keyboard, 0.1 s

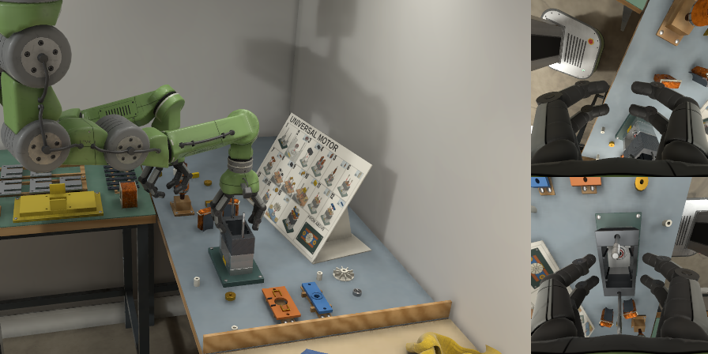R -19 773 1404, 1 100 0, -96 1 -29, 65, tips 18 -41 147, 18 40 146, -18 40 146, -18 -41 147. L -215 769 1538, 0 100 1, 77 0 64, 28, tips 18 22 130, 18 -22 131, -18 -22 131, -18 22 131. Base. Camera 1703, 3 42 91, 100 -7 0

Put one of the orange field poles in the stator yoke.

R> d4 r11 s10 L> d17 f5 w14 i1 q4 x1
